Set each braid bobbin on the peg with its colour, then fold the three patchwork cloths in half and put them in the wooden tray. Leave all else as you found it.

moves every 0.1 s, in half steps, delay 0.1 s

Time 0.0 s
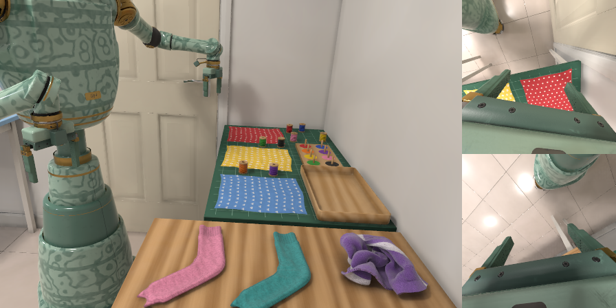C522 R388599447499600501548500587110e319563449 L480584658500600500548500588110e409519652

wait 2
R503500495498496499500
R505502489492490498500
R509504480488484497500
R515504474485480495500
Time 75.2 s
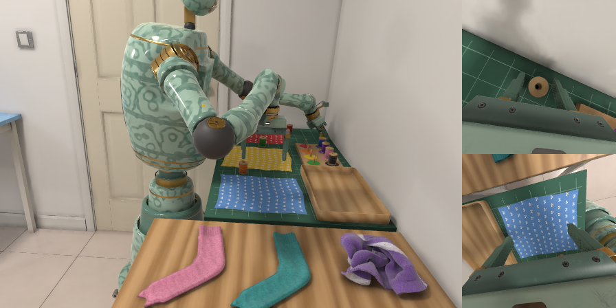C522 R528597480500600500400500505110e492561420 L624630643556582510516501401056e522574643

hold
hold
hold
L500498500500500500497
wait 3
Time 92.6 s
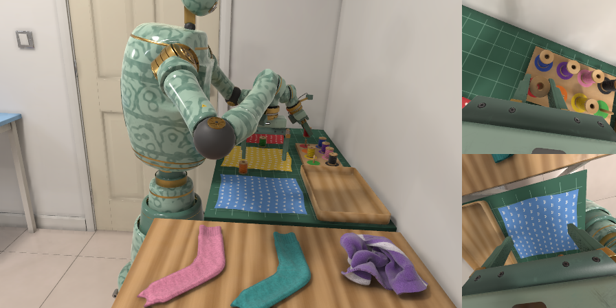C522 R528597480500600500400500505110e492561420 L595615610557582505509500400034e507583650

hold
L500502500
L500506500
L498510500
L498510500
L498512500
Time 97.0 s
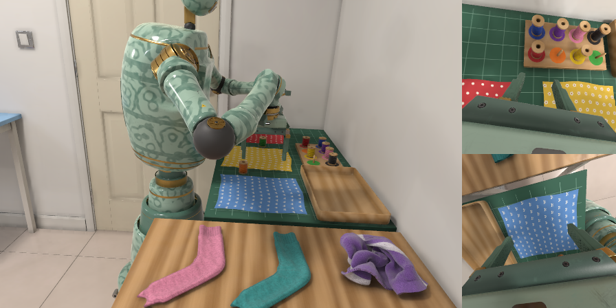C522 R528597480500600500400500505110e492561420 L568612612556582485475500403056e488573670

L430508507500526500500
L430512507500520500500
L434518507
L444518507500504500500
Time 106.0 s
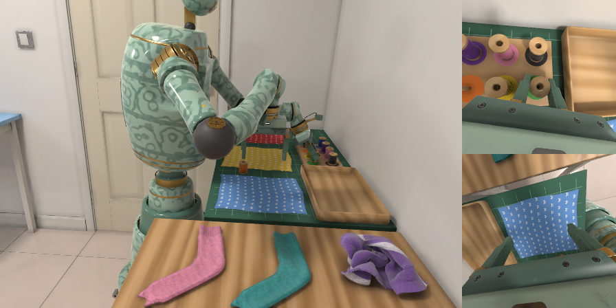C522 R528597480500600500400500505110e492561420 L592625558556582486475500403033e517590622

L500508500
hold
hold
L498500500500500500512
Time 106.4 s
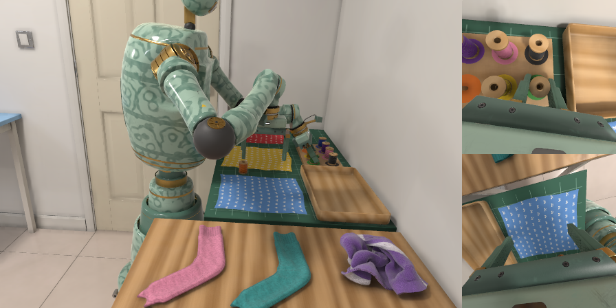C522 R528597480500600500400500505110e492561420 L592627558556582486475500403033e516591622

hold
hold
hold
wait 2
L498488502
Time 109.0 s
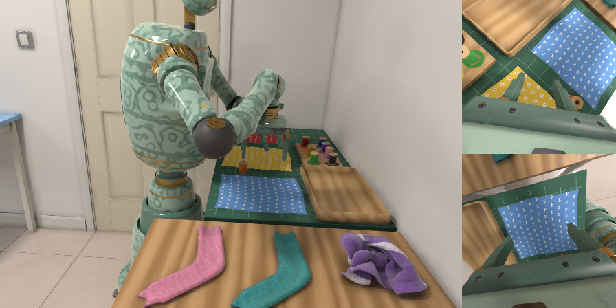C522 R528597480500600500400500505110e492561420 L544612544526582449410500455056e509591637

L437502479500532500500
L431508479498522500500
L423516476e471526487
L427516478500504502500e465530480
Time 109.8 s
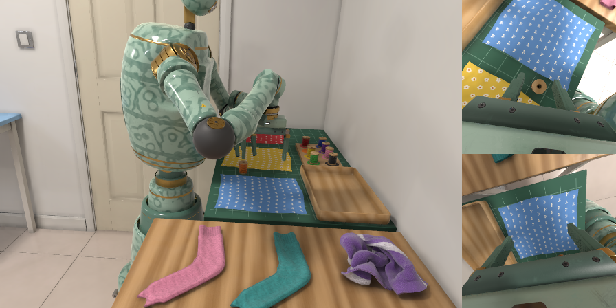C522 R528597480500600500400500505110e492561420 L518616535515582444403500474056e501597633

hold
hold
hold
L500508500
L502518500
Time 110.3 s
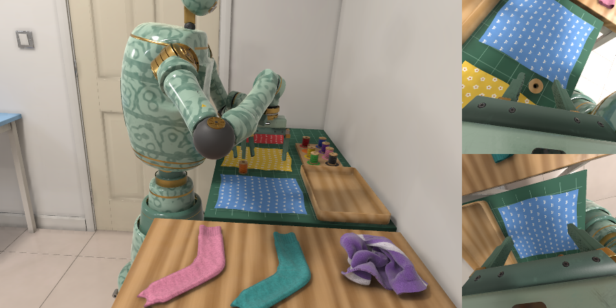C522 R528597480500600500400500505110e492561420 L517617535515582444403500474056e500598633

L502530500
L502540498
L500546498
L500546500
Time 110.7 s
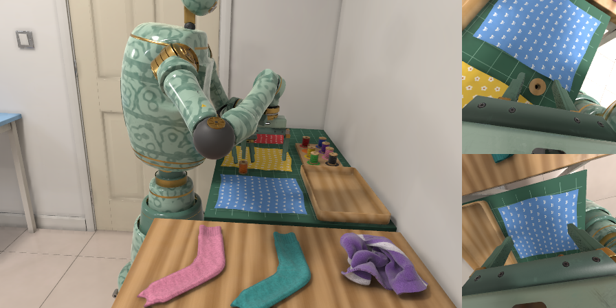C522 R528597480500600500400500505110e492561420 L518624534515582445403500474056e497598634

L500534502
L500522500
L500512500
hold
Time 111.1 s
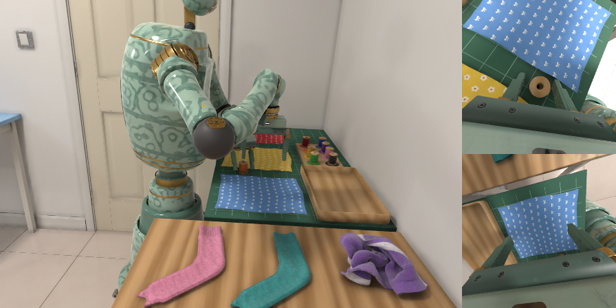C522 R528597480500600500400500505110e492561420 L518631535515582444403500474056e495599635

hold
hold
L498498500500500500497
hold
L500500500500500500497
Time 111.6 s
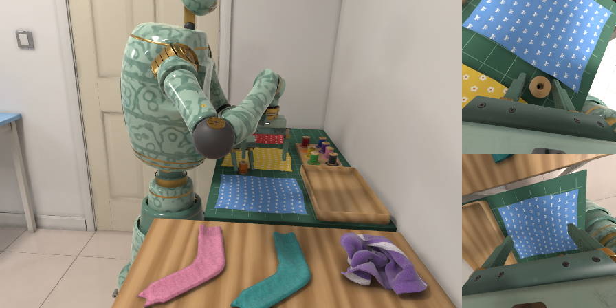C522 R528597480500600500400500505110e492561420 L518631535515582444403500474053e495599635

L500500500
L500500500500500500497
hold
L500498500500500500497
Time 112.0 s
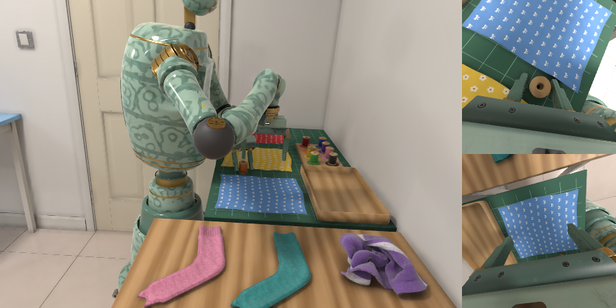C522 R528597480500600500400500505110e492561420 L518631535515582444403500474047e495599635

hold
L498498500500500500497
L498500500
L500500500500500500497
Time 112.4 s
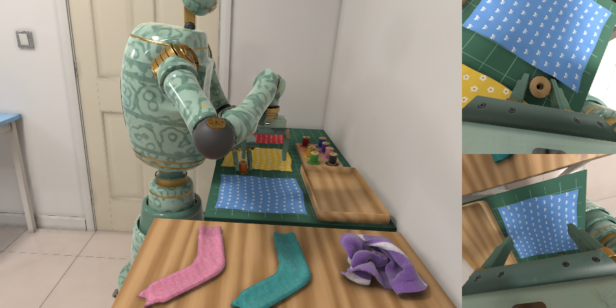C522 R528597480500600500400500505110e492561420 L518631535515582444403500474041e495599635

hold
L500500502500500500497
Le492504498
L498500500500500500497
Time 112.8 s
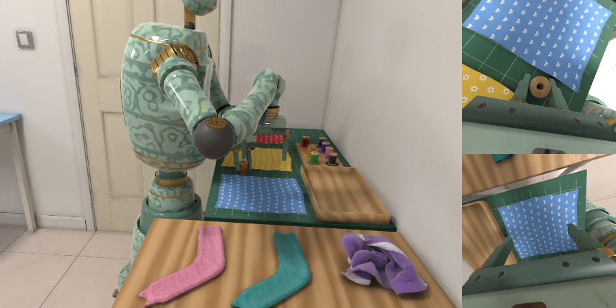C522 R528597480500600500400500505110e492561420 L518631535515582445403500474035e495599635

hold
L500498500500500500497
hold
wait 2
L500488500
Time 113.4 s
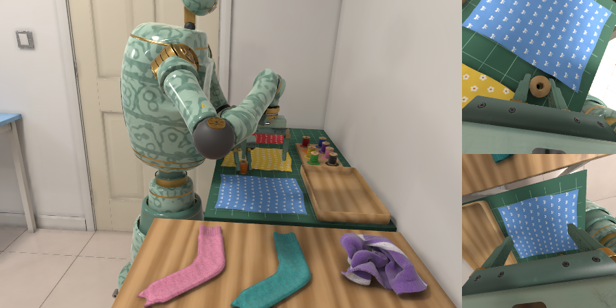C522 R528597480500600500400500505110e492561420 L518631535515582445403500474034e494600635

L500474500
L498458500
L498442500
L500426500
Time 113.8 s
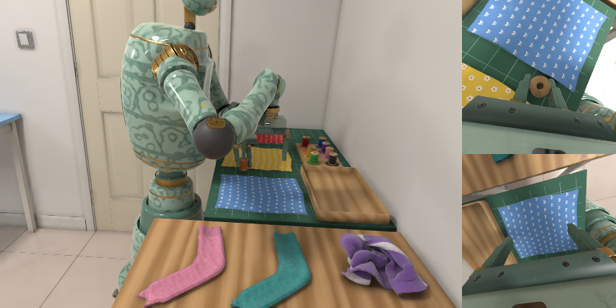C522 R528597480500600500400500505110e492561420 L518626535515582445403500474034e496599634

L504422502500498500500e535490480
L521436515500490498500
L539460528500480500500
L556480541500474500500
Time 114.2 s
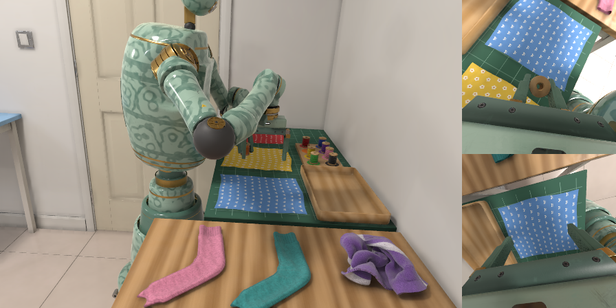C522 R528597480500600500400500505110e492561420 L520611536517582445404500471034e503597632

L566494547500470500500
L570500552500468500500e494488532
L570500552500466500500e493490528
L570500552500466500500e495488524
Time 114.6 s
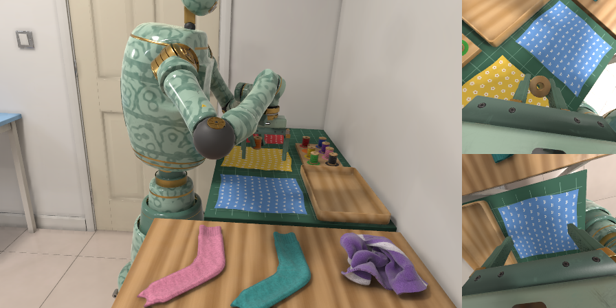C522 R528597480500600500400500505110e492561420 L533609545527582449412500452034e504593638

L570500552500466498500e497488522
L569500554502468498500e499488520
L569500554502468498500
L569500554500466500500
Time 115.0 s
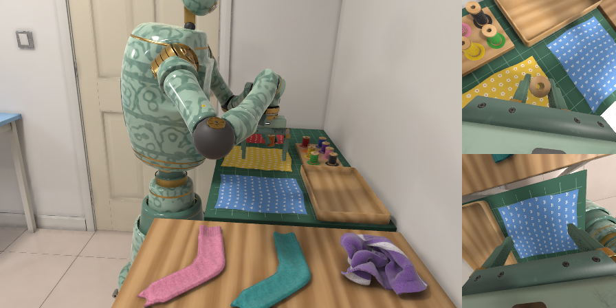C522 R528597480500600500400500505110e492561420 L547609556539582458427500432034e503591643

L568500551500466500500
L569498554500468498500
L567498553500468498500
L567498553500466500500e508496498
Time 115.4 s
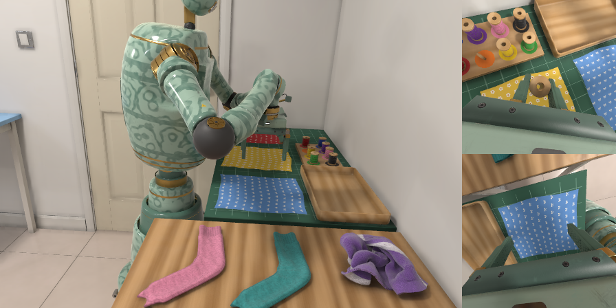C522 R528597480500600500400500505110e492561420 L562609568548582468445500417034e504588646

L567500553500466500500e510500493
L567500553500468498500e512498493
L567498555500468498500
L567498555500466498500
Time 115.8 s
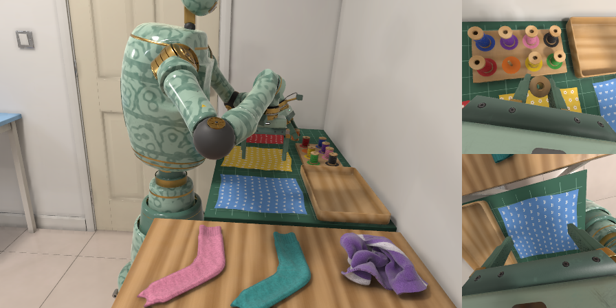C522 R528597480500600500400500505110e492561420 L577610579554582480466500406034e506587645

L564502551502468500500
L554510543502476500500
L540520532500486498500
L527524523500494498500
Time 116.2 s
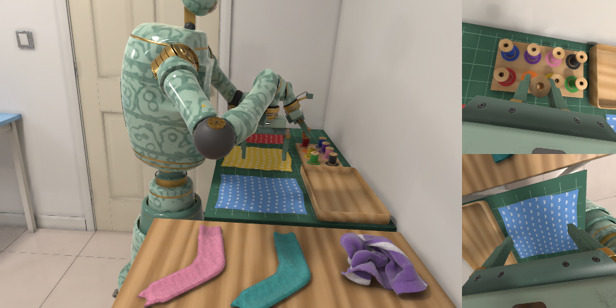C522 R528597480500600500400500505110e492561420 L590611589557582493487500401034e510586643

L515522515
L508512506
hold
hold
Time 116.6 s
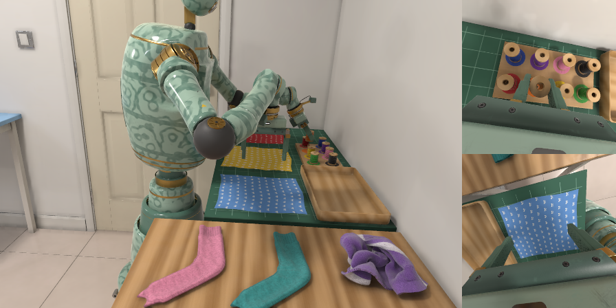C522 R528597480500600500400500505110e492561420 L594615593557582494490500401034e510586644

hold
L498502498
L498506498
L498510498
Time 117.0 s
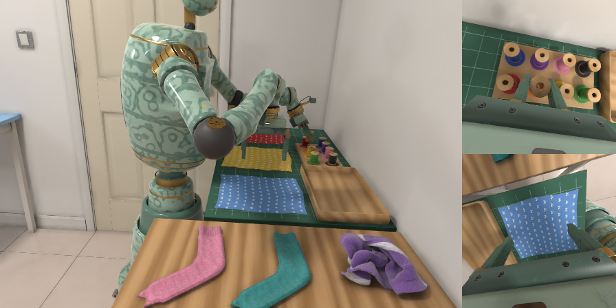C522 R528597480500600500400500505110e492561420 L594615593557582494490500401034e510586644

L498510498
L498510498
L498510500
L498512500
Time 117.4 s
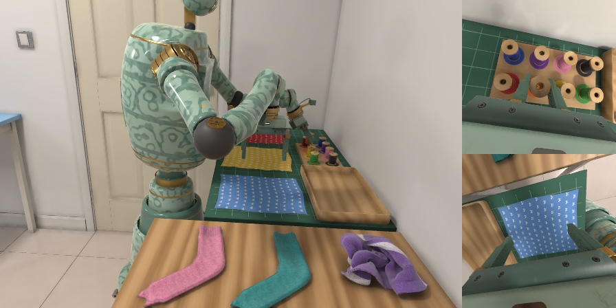C522 R528597480500600500400500505110e492561420 L594618592557582494490500401034e509586643

L498512500
L500512500
L500510500
L498510500
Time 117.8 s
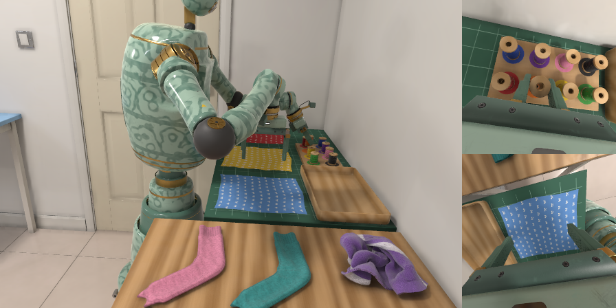C522 R528597480500600500400500505110e492561420 L594620592557582494490500401034e509587643

L498510500
L500512500
L500510500
L500510500
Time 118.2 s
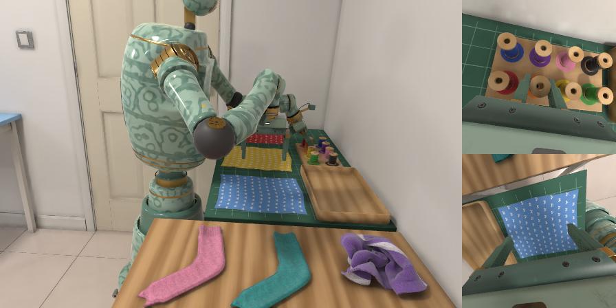C522 R528597480500600500400500505110e492561420 L594623592557582494490500401034e508588643

L498510500
L498510500
L500510500
L500512500
